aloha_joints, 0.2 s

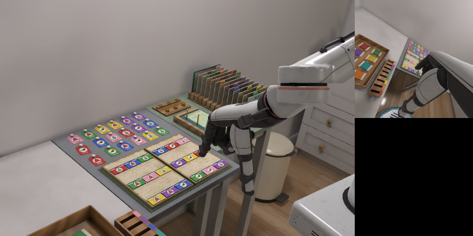R joints -81 -10 126 -63 75 79, 251 381 295, 0 0 -100, 100 0 0, 97, tips 21 -16 175, 22 143 178, 9 62 108, -14 57 96, -31 54 89. Torso joints 541. Base. Camera -285 937 825, 70 -53 -48, -56 -82 9
[-1.412, -0.168, 2.206, -1.092, 1.309, 1.383, 0.71, 0.021, -0.016, 0.175, 0.022, 0.143, 0.178, 0.009, 0.062, 0.108, -0.014, 0.057, 0.096, -0.031, 0.054, 0.089, 0.541, 0.000, 0.000, 0.000]

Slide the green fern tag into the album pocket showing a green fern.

[-1.360, -0.178, 2.220, -1.084, 1.267, 1.360, 0.65, 0.021, -0.007, 0.176, 0.022, 0.136, 0.178, 0.009, 0.061, 0.106, -0.014, 0.057, 0.095, -0.030, 0.056, 0.085, 0.541, 0.000, 0.000, 0.000]
